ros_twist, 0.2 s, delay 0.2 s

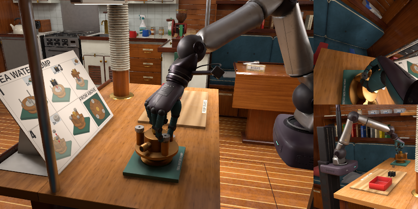R 484 371 113, 1 -2 -100, 46 89 -1, 8, tips 15 31 124, 15 64 125, 6 44 63, -10 42 56, -22 42 51. Base. Camera 342 964 432, 25 -90 -36, -96 -27 1

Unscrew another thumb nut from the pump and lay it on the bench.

twist: {linear: {x: -0.002, y: -0.001, z: 0.001}, angular: {x: -0.01, y: -0.01, z: 2.17}}
gripper: {position: 0.000}
thumb: {thumb_x: 0.000, thumb_y: 0.000, thumb_z: 0.000}
index: {index_x: 0.000, index_y: 0.000, index_z: 0.000}
middle: {middle_x: 0.000, middle_y: 0.000, middle_z: 0.000}
ring: {ring_x: 0.000, ring_y: 0.000, ring_z: 0.000}
little: {little_x: 0.000, little_y: 0.000, little_z: 0.000}
cmd_vel: {linear: {x: 0.000, y: 0.000}, angular: {z: 0.00}}
